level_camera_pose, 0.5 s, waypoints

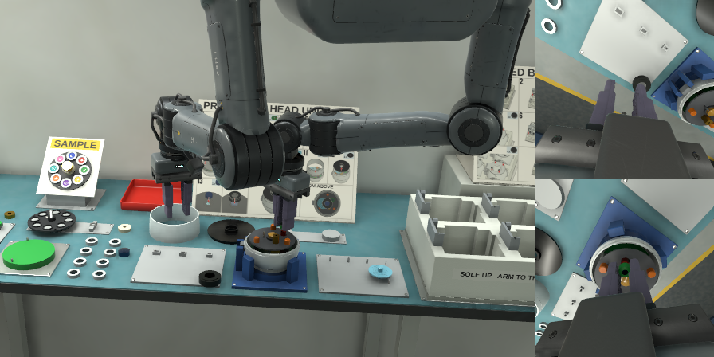R 65 663 1291, 0 100 0, 67 0 -74, 16. L -161 623 1252, 0 100 0, 93 0 36, 27. Base. Camera 780, 2 40 92, 100 -4 0
R516666573500600500567500426016 L460656563500600500593500536027 B500500500

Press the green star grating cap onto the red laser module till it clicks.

R516669573500600500568500426007
